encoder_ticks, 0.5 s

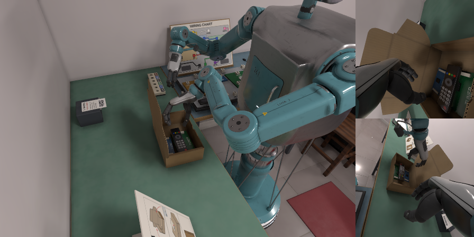R joints 17 42 1 120 70 -89 -33, 413 -273 172, 6 -2 -100, 49 87 1, 42, tips 15 18 124, 21 75 125, 4 76 125. L joints 70 4 -89 102 18 -104 62, 455 -19 145, 19 39 -90, -94 33 -6, 46, tips 15 -16 124, 21 -77 126, 4 -76 126. Torso joints 330. Base. Camera 600 581 728, -18 -72 -67, -97 23 1
2237,2524,2058,3418,2846,1034,1667,42,15,18,124,21,75,125,4,76,125,2844,2093,1030,3205,2251,865,2755,46,15,-16,124,21,-77,126,4,-76,126,330,0,0,2048

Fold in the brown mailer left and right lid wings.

2483,2491,1902,3246,2944,950,1399,42,15,18,124,21,75,125,4,76,125,2965,2341,1064,3391,2455,1164,2383,41,15,-19,124,21,-75,125,4,-76,125,330,0,0,2048
